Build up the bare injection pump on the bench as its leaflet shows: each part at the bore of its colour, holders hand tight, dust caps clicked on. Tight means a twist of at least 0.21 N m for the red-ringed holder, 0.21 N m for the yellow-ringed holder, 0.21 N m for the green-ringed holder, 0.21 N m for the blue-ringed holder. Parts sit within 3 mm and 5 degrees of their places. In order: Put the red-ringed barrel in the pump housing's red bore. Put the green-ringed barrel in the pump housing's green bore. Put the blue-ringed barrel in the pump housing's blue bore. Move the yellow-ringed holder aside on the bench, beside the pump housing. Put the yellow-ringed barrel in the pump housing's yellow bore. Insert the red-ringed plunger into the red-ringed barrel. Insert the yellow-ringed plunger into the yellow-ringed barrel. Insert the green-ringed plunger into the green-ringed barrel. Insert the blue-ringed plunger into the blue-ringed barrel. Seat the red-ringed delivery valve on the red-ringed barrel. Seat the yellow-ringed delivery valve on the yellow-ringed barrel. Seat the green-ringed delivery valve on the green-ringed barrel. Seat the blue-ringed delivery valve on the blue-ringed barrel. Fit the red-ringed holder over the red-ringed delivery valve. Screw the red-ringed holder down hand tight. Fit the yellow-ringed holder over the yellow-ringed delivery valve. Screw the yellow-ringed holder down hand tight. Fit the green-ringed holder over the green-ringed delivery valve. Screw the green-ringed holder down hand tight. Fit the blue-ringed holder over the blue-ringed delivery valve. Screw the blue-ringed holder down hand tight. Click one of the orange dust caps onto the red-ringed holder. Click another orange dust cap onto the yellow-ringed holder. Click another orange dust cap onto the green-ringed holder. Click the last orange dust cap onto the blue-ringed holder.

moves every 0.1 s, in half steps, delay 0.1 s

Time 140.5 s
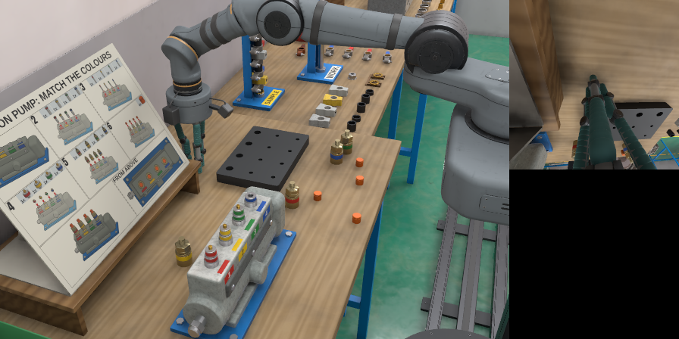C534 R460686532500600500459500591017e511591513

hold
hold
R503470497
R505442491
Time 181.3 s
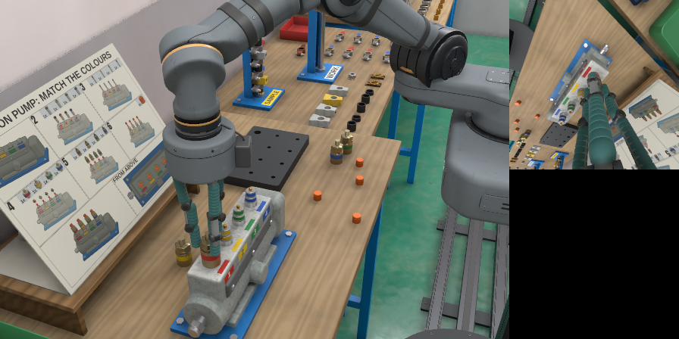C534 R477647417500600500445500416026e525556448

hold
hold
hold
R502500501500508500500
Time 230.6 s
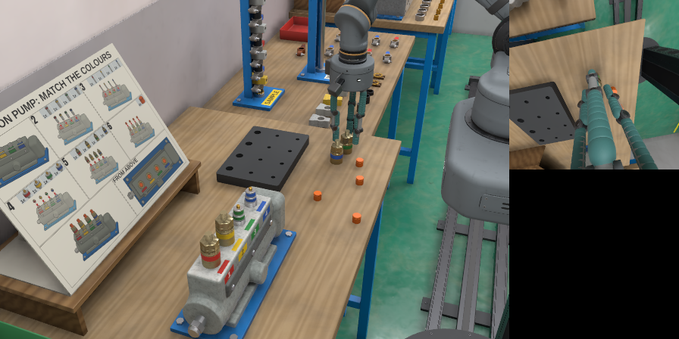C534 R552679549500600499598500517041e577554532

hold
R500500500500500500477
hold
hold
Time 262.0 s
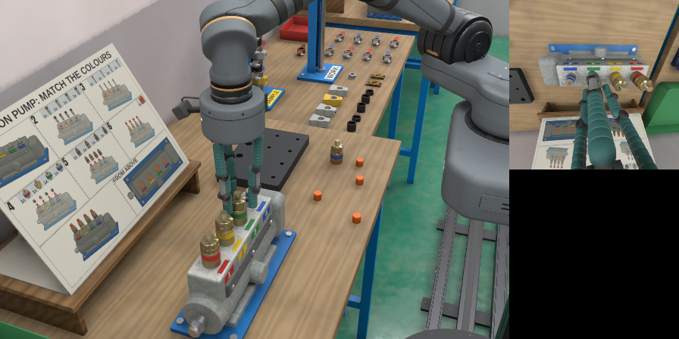C534 R487647443500600500537501407037e538558469

R500500500500454500500
R500500500500412500500
R502500501500392500500
R500500500500390500500
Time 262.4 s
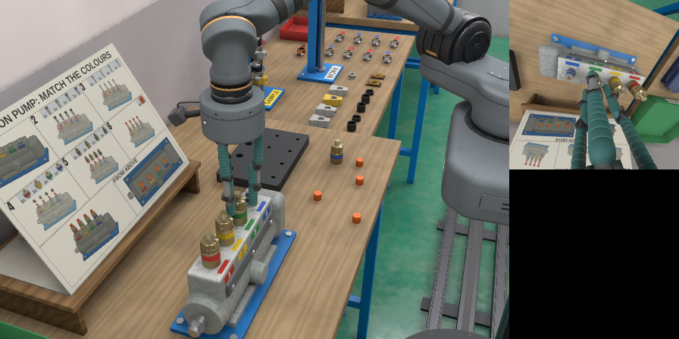C534 R487647443500600500566500425037e538557469

R500500500500390500500e499506502
R500500500500390500500
R501500503500388500500
R500498500500388500500
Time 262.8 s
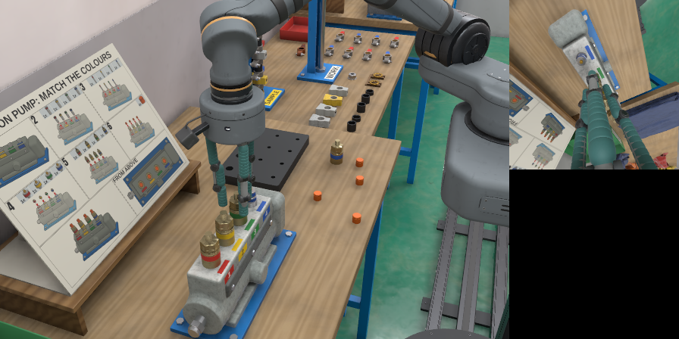C534 R487647443499600500600501508037e538556469

R500502500500390500500
R498500499500390500500
R500500500500390500500
R500500500500390500500e496498499
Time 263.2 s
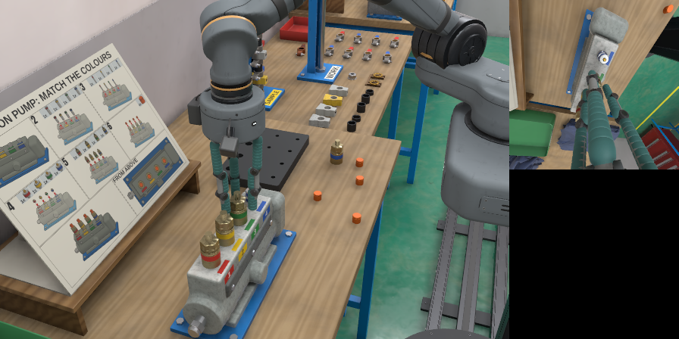C534 R487647443500600500569500573037e537554469

R500500500500390500500
R500500500500390500500
R500500500500390500500
R500500500502390501500
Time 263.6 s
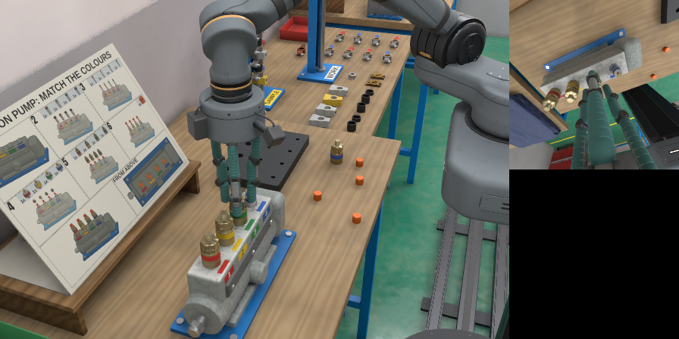C534 R487647443500600500483500599037e537552469

R500500500502388501500
R502500501500388500500e496504499
R500500500500390500500
R499500502500390500500
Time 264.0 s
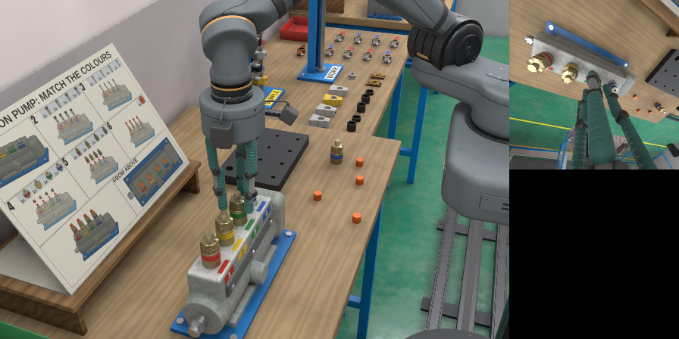C534 R487647443500600500415500553037e537552469

R500500500500390500500
R501500498500390500500
R500500500502390501500
R500500500502392501500
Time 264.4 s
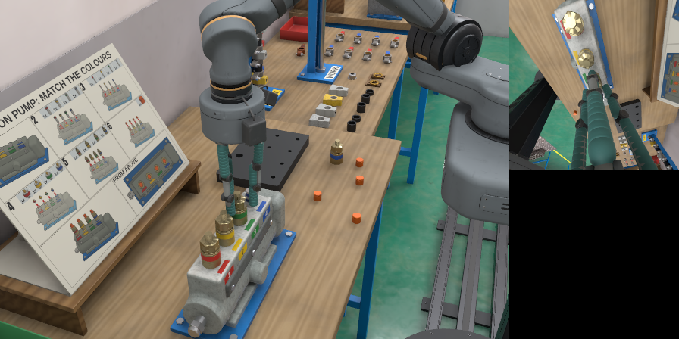C534 R487647443500600500401500484037e536551469

R500500500502406501500
R500500500500428500500
R500500500500460500500
hold
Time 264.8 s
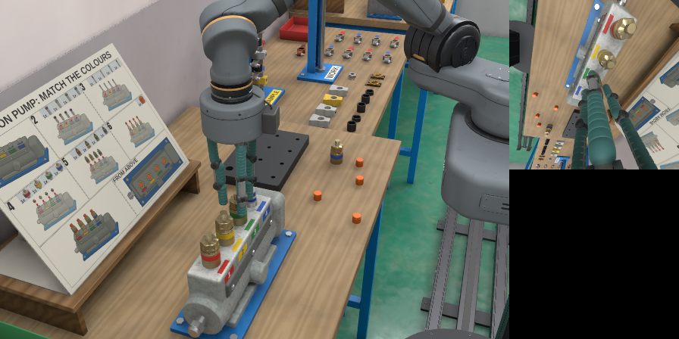C534 R487647442500600500434500425037e536549468

hold
R500500500500500500481
hold
hold
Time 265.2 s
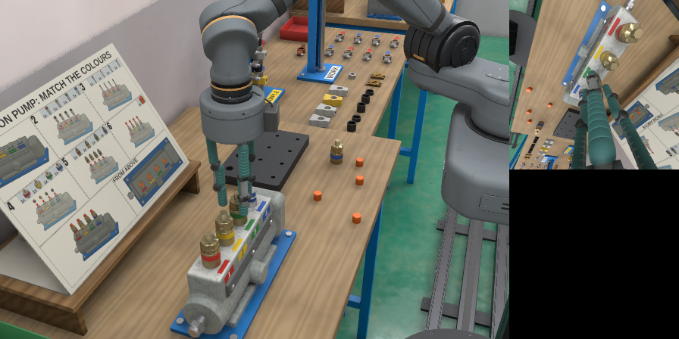C534 R487647443500600500439500421035e536549468

hold
hold
hold
hold
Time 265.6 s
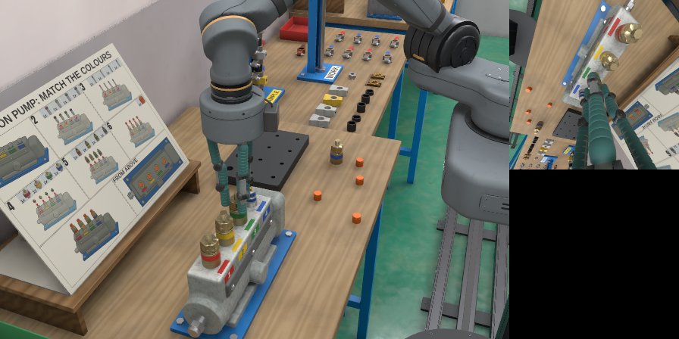C534 R487647442499600500439500421026e536549468

hold
R502500501501508498500
R502500501501546498500e503508503
R502500501500584500500
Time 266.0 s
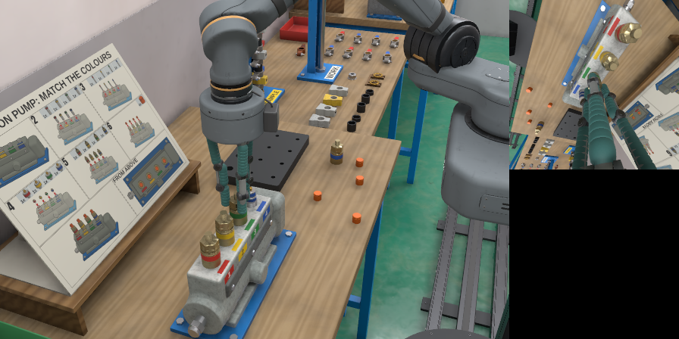C534 R487647442500600500434500425026e536550468

R502500501500602500500
R502500501500606500500
R502500501500606500500
R502500501498606499500
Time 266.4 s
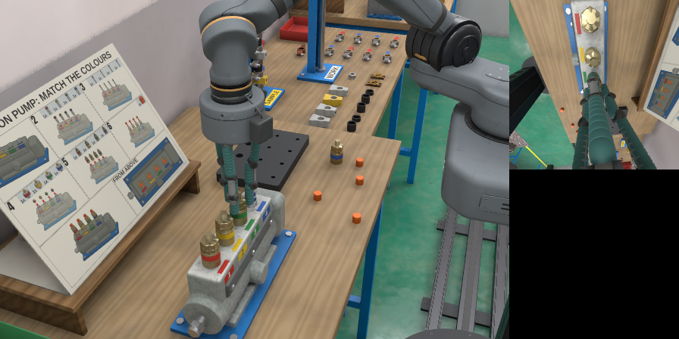C534 R487647442500600500400500491026e536551468

R502500501498606499500
R500500500498606499500e502510505
R500500500500606500500
R502500501498606499500
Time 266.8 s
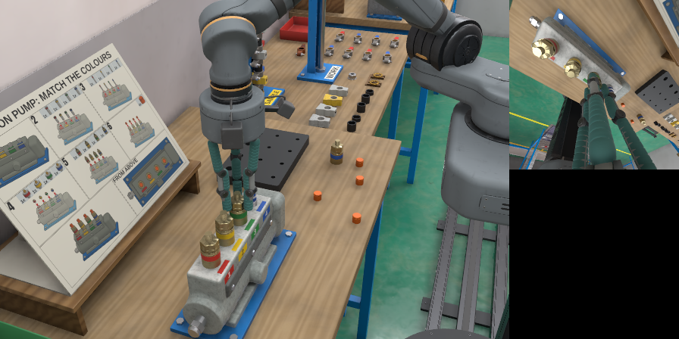C534 R487647442500600500418500557026e537552468

R502500501498606499500
R502500501500606500500
R500500500500606500500
R500500500500606500500e505512504
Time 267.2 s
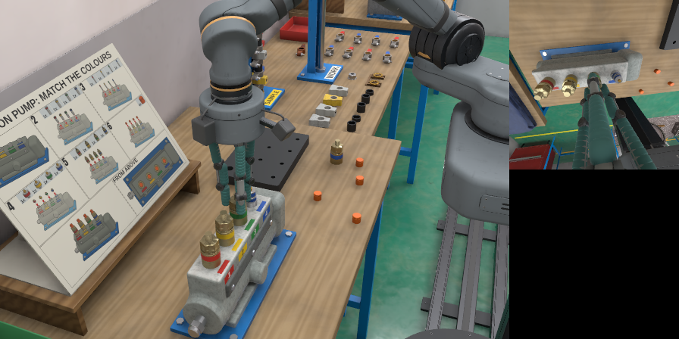C534 R487647442500600500493500600026e537553469

R500500500498606499500
R502500501498606499500
R500500500500606500500
R500500500500606500500
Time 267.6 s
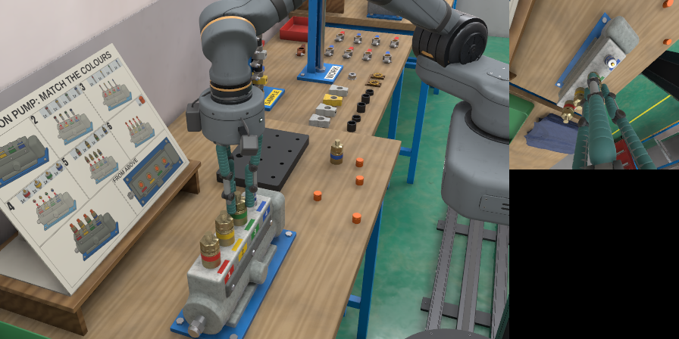C534 R487647443500600500566500575026e537555469

R500500500500606500500
R500500500500606500500
R500500500500606500500e503512503
R500500500500602500500
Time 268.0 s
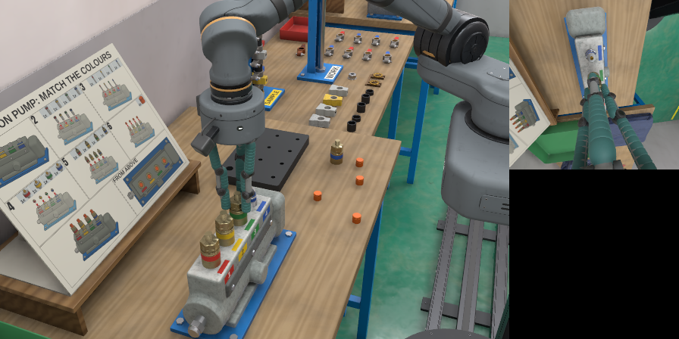C534 R487647443500600500599500515026e538555469

R500500500500586500500
R500500500500566500500
R502500501500550500500
R502500501500540500500
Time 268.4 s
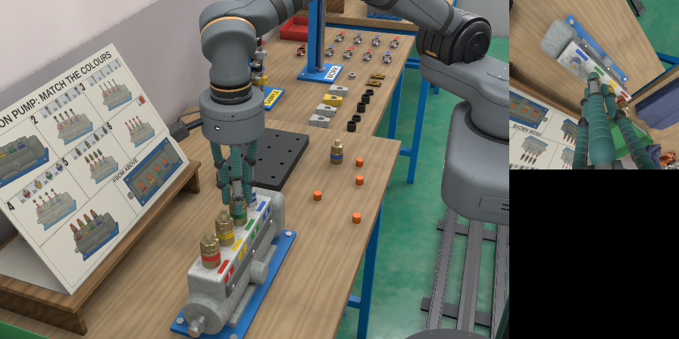C534 R487647443500600500589500454026e538557469

R500500500500526500500
hold
hold
R500500500500502500514
